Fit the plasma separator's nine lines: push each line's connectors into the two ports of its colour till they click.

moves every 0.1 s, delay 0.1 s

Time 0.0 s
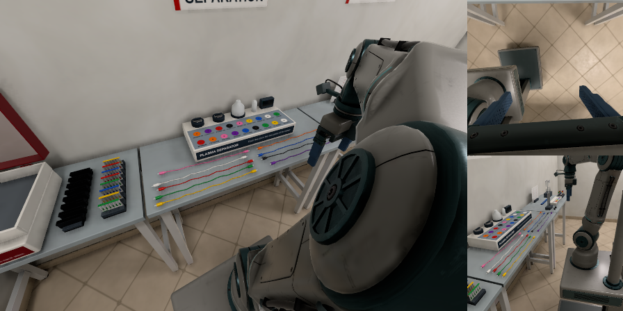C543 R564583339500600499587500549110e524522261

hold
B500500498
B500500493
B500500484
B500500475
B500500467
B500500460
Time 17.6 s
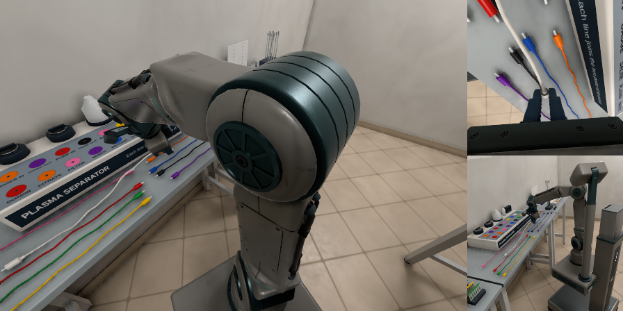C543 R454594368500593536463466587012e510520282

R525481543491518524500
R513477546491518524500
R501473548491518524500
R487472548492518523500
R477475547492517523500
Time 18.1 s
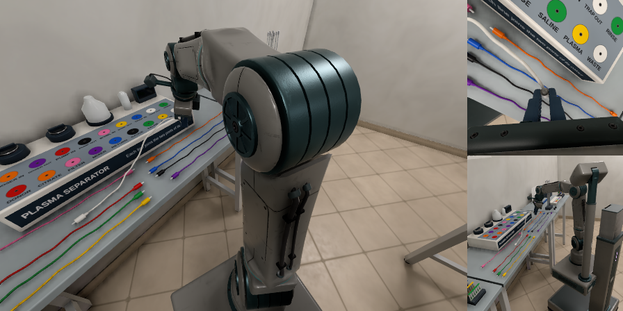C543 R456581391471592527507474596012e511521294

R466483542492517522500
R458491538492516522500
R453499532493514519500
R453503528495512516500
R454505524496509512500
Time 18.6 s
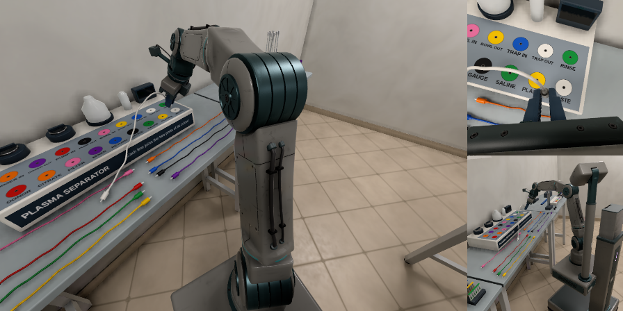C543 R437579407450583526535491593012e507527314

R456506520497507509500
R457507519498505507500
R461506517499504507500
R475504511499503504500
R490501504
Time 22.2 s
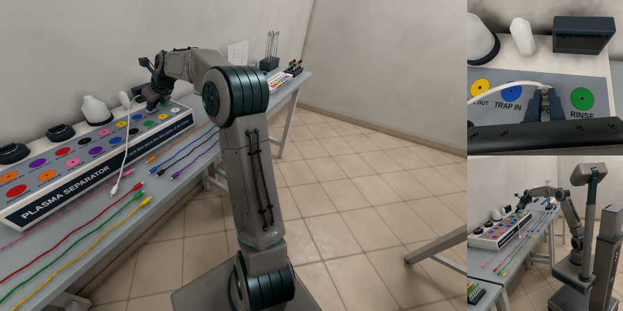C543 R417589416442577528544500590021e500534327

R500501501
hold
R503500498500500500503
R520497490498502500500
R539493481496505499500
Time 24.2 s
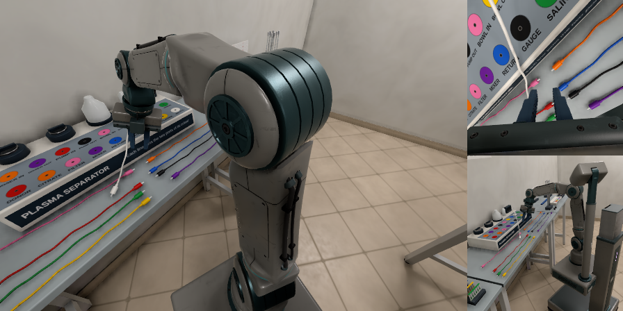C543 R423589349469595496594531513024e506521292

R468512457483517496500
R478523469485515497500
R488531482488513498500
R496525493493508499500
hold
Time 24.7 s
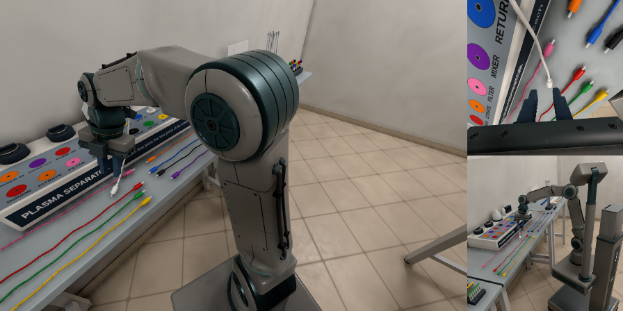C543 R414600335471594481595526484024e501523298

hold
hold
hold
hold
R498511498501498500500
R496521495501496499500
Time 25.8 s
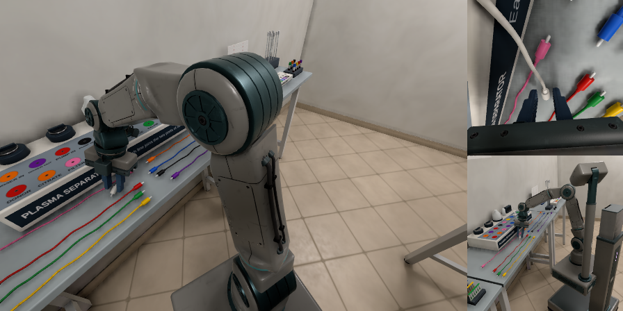C543 R412610333472594482596526487024e498524300

hold
hold
hold
R500500500500500500476
hold
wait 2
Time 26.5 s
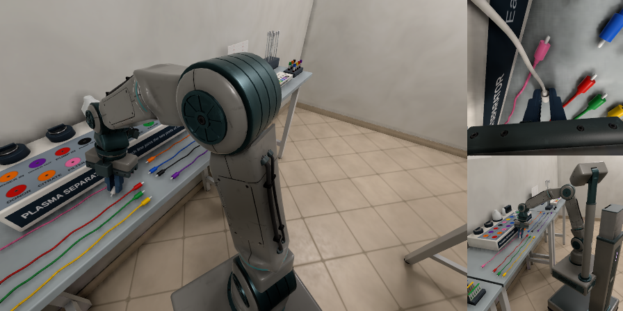C543 R412610333472594482596526487012e498524300

R501497501501499500500
R504483508508496501500
R509468518515492502500
R517465532519490502500
R523474545520490502500
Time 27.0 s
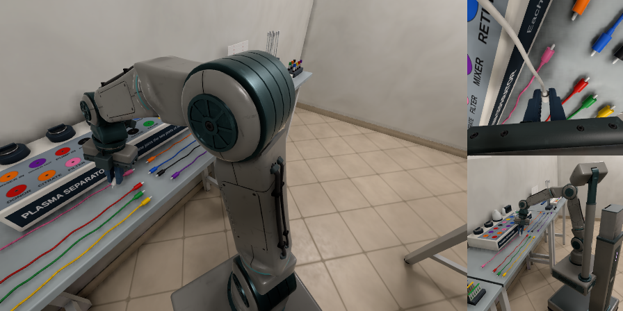C543 R415600340472596496596528501012e502522295

R527481552520490502500
R529483553520490502500
R529483553520490502500
R528483553520490502500
R528482553520490502500
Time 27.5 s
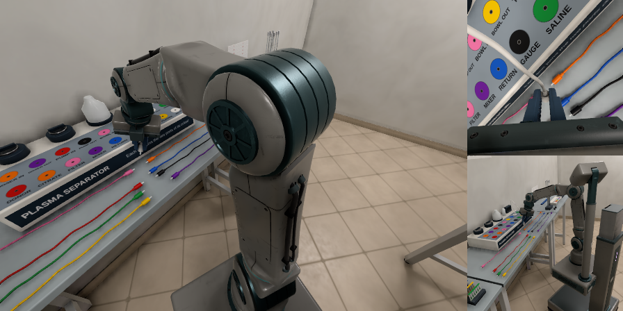C543 R430591366466591523592527528012e508521289

R528482553520490502500
R528481553520491503500
R528481553521491502500
R528482553521490502500
R525483552520490502500
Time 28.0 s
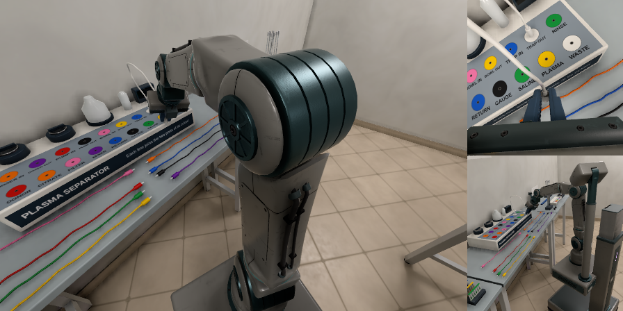C543 R444582393457578546584516552012e510521290

R514489552519491502500
R501495550518491502500
R486505544516492501500
R478509535512494501500e499509535
R482508520507497501500
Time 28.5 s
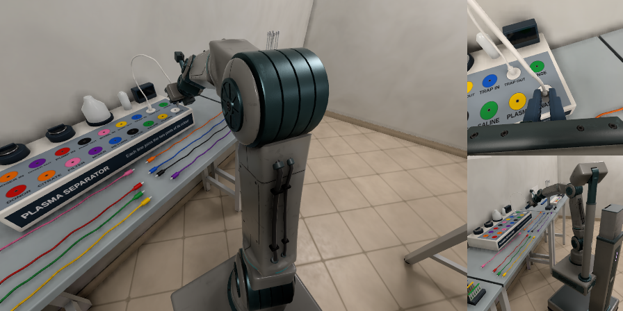C543 R442581417447561559574501567012e510523304

hold
hold
R499500499
hold
hold
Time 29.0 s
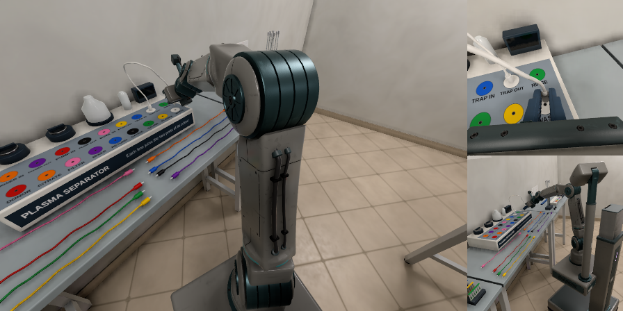C543 R441581418446560559574500567012e510524307

R499506499
R498510498
R498511499
R499508500
R500507500
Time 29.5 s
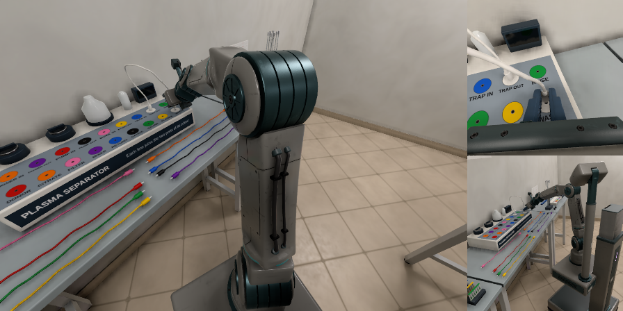C543 R440585418446560559574500567012e510524308

R500507500
hold
hold
R500503500
hold
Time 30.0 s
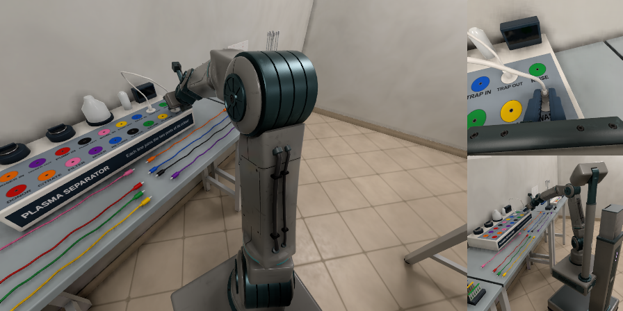C543 R440586418446559560574500567012e510525308

hold
R500506501
R499510501
R499513501
R499515502
R499514502
R499511502
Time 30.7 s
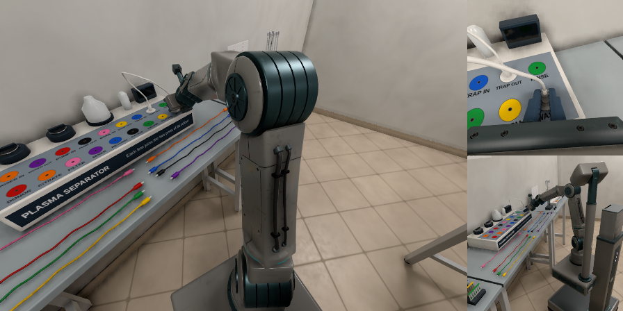C543 R440588418446558560574500567012e511525310

R499507501
R500503501
R500501501
R500499501
hold
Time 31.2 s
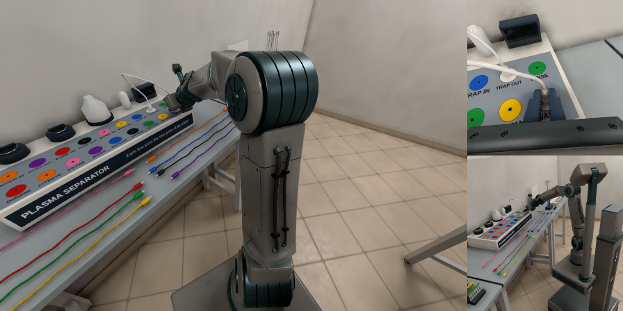C543 R440587418446560559574500567012e510525309

hold
R500500501
R500502501500500500510
hold
hold
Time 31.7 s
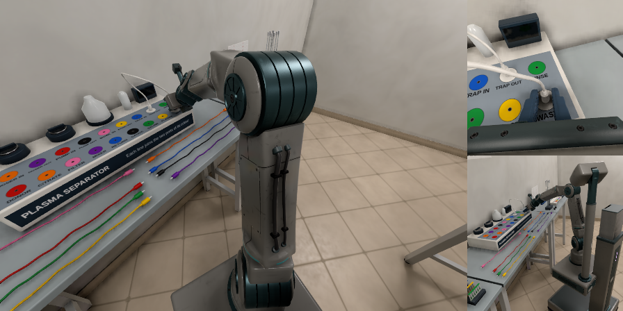C543 R441588418446560559574500567022e510525309

hold
R502498497500499499500
R513490485500496494500
R524481472501493489500
R527477461502490483500
R522482456501487479500
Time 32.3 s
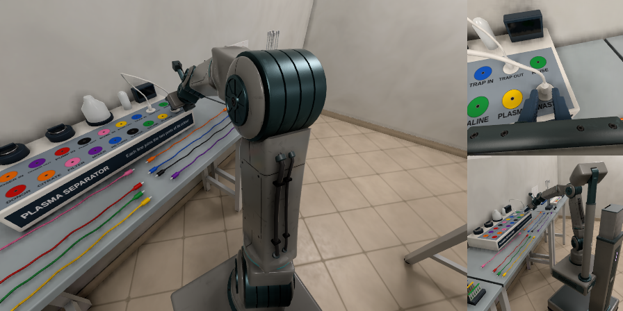C543 R447583410449565556569492572022e511522298

R508492453501484475500
R497501454501483473500
R487508455501483472500
R485510456501483471500
R483510457501483472500
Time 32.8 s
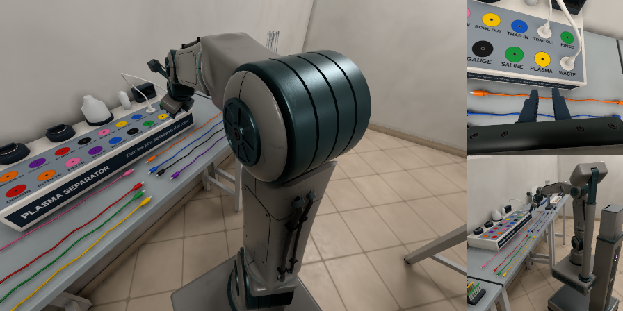C543 R448581387468583546537466586022e511520285

R483510458501483472500
R483511458501483472500
R484510458501483472500
R484510459501483472500
R484509459501483472500
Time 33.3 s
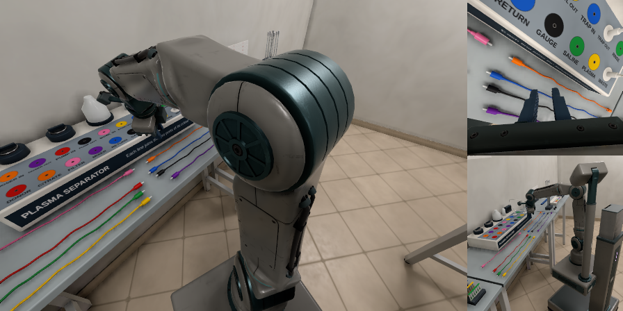C543 R439587364502590543485457589022e507521287

R484509459501483473500
R484508459501483473500
R484507459501483472500
R483508461501483472500
R485510463501483472500
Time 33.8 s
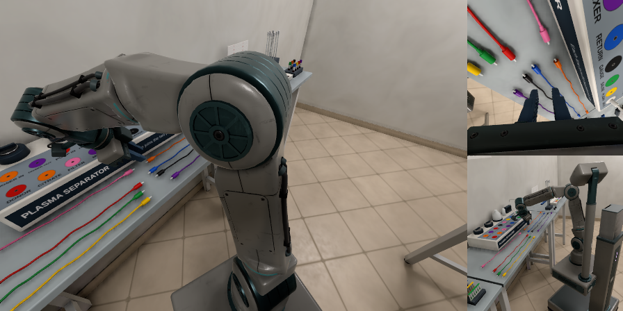C543 R431590345528582549446471579022e496524297

R487514467502483473500
R491524478501484475500
R496531489501487479500
R500523497500493487500
R500509499500497495500
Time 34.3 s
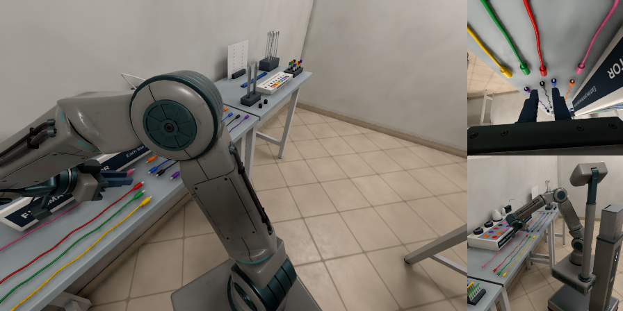C543 R426601334546565561421499561022e480531304

hold
R500500500500500501500
hold
R501501501
R503508505500502500500
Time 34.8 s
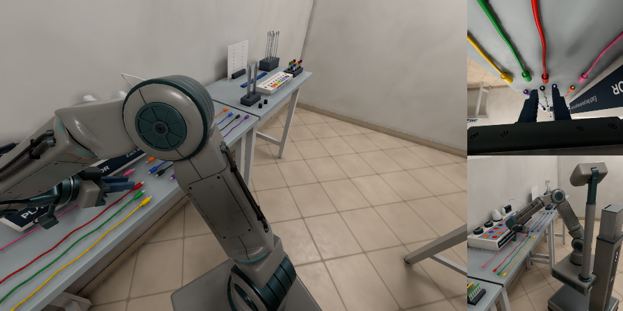C543 R425601334546564561420500560022e480531305

R505516509501503500500e496505510
R505518509
R503515505
R501511502500500500500
R501509501
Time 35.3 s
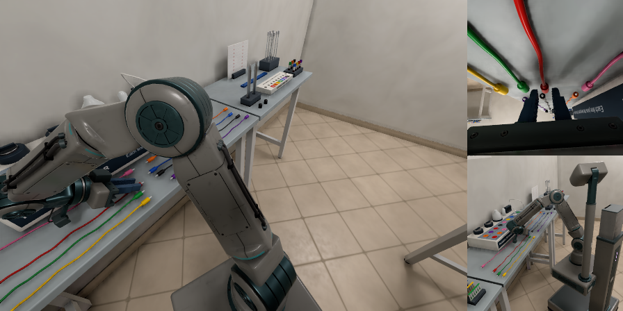C543 R427609337547564561421499562022e478533308

R501505500
hold
hold
R501503500
R501501500499500500479
hold
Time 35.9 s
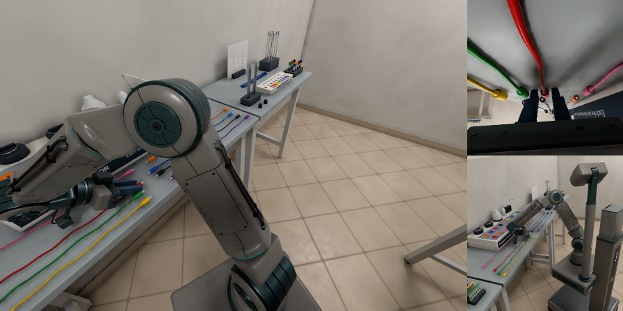C543 R427609337548563561421500562019e477533308

hold
hold
R500498501499501502500
R503486502498506509500
R509472503496511517500
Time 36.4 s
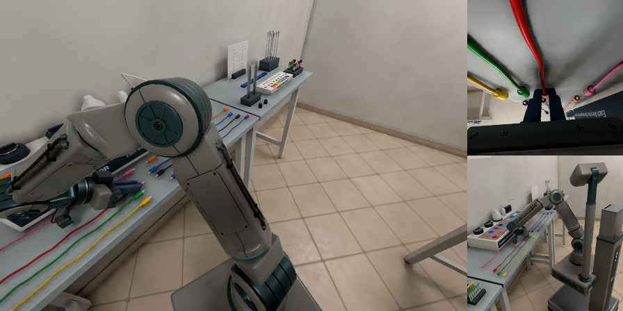C543 R428606337546568557425495566011e480531307

R521469506494515523500
R528476510494516525500
R525481510494517526500
R514481506494517526500
R497481501494516525500
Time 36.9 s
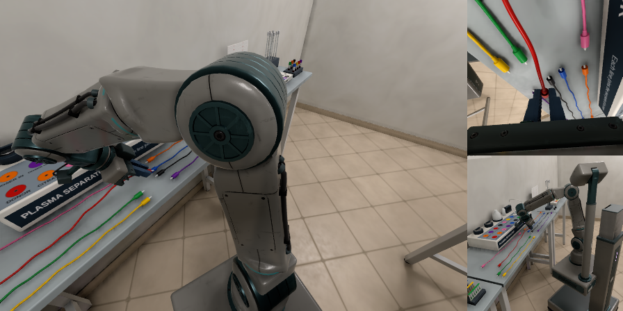C543 R438595341526588540450477584011e503521289

R483480497494516525500
R469479492494516525500
R462477490494517525500
R455478489494516525500
R453479492493516526500
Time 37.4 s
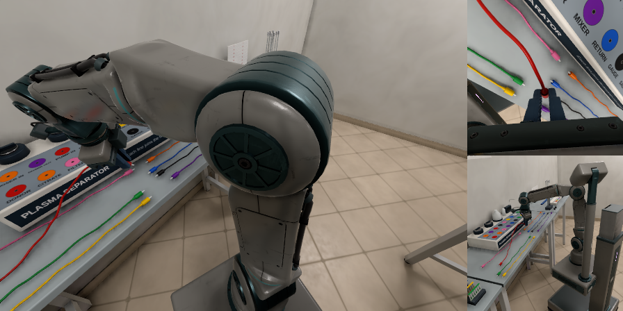C543 R423585337495596528489472595011e506521285

R452482496493516526500
R452486502494517526500
R452492510494516525500
R452497518494515525500
R453502524495513521500
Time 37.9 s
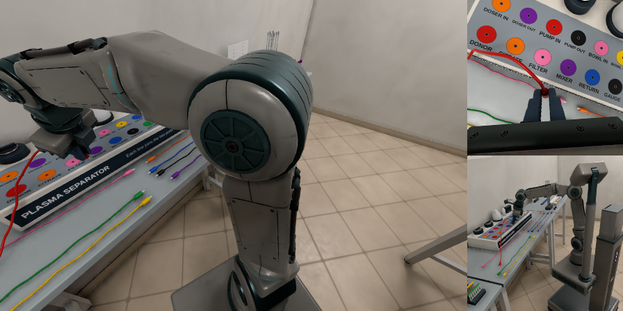C543 R399579340460588524526486595011e503522291

R455504524496511517500
R457506523497508513500
R460506521498506510500
R461507519499505508500
R464506517499504506500
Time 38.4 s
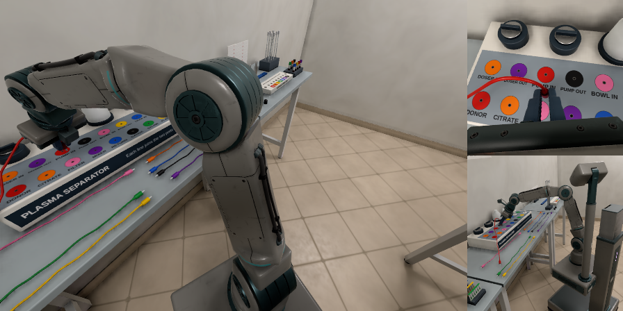C543 R377581351445579527542498591011e492527305

R476504511500502504500
hold
hold
hold
hold
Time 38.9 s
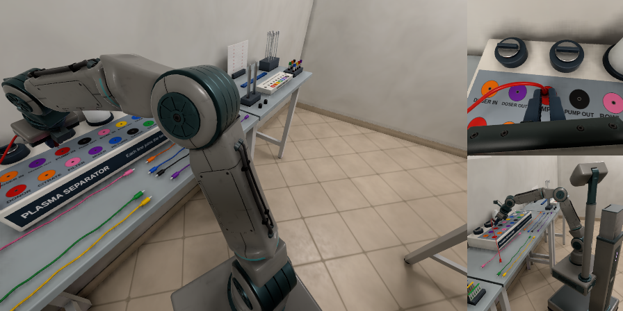C543 R371582354443577528543500590011e487529309

hold
R499505502
R498510504
R499511503
R500508501
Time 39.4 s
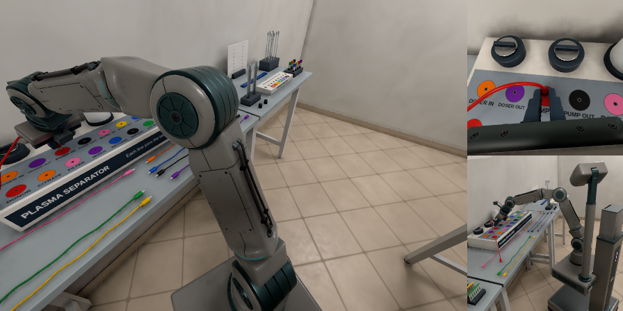C543 R371585355443577528543500590011e487530310

R500506500
R500507500
hold
hold
hold
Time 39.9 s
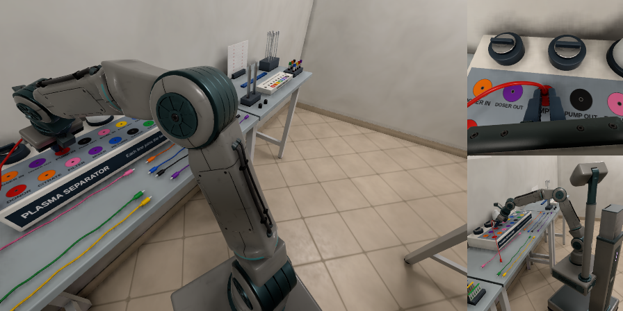C543 R370587355442577528543500590011e486530310

R500507501
R499510500
R499514501
R499516501
hold
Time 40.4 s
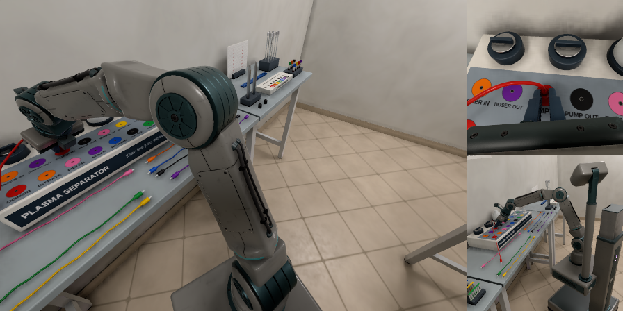C543 R370588355441576529543500590011e486530310

hold
R500506501
R500502500
R501499500
R501498500
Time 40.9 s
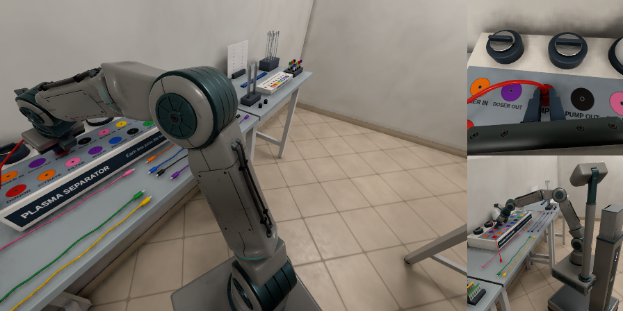C543 R370588355442577528543500590011e486530309

hold
hold
R500500500
R500501500500500500510
hold
hold
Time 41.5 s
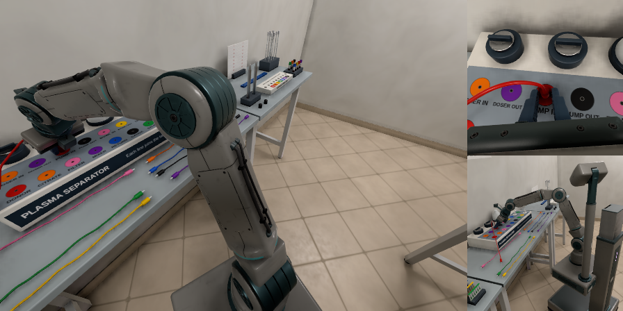C543 R370589355443577528543500590021e486530310

R501501500
R504500498500500500503
R520497491498502499500
R538493482496503497500
R550492475494505496500
R551493474493506494500
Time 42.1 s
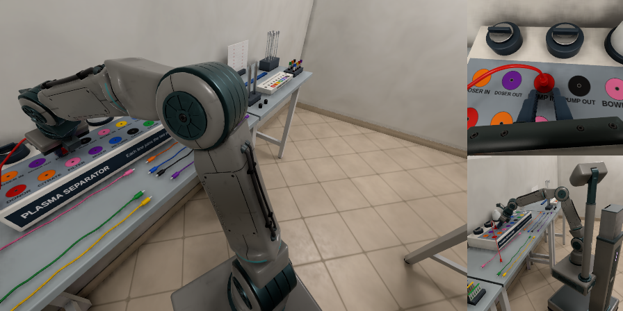C543 R380587350445579527546502589024e495525301

R551494472490508492500
R549495469488510490500
R536499459484513488500
R519502449480515485500
R498505444479516484500
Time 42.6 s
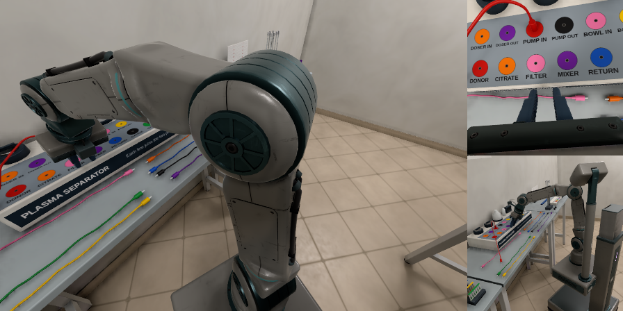C543 R403585330465593515565512575024e504521288

R484506444480516484500e471509532
R474506445481515486500
R471506448482514487500
R469506448483513487500
R467506449483513487500
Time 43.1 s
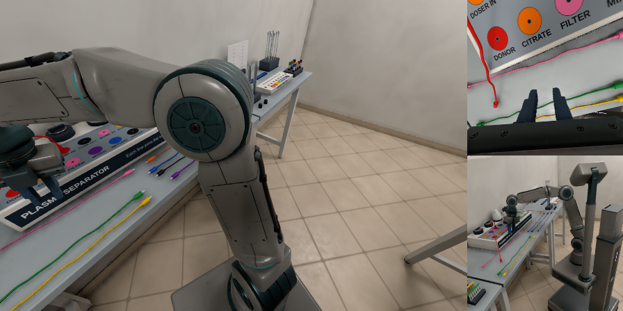C543 R393588305488599492583515553024e485528302

R466505450483514488500
R467506450484514488500
R469508451484513488500
R471512456484513489500
R480522470485512490500
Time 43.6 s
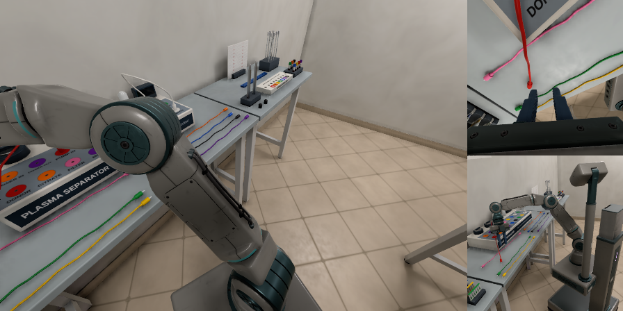C543 R376591280504594466596506528024e459543305

R490530483487510491500
R497523494492506495500
hold
hold
hold
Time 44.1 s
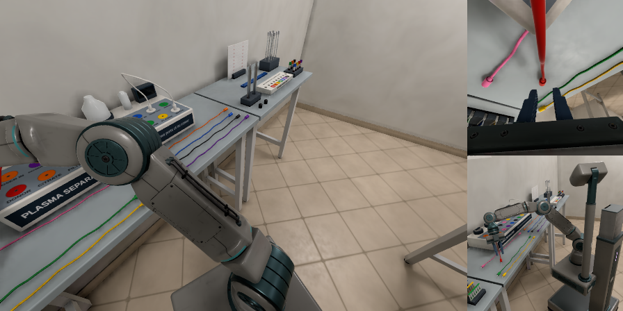C543 R372600273508587451599500516024e455548308

R498502500504507500500
R498504498507514500500
R499509496506513501500
R499515496504507501500e505495499
R499519497502503500500
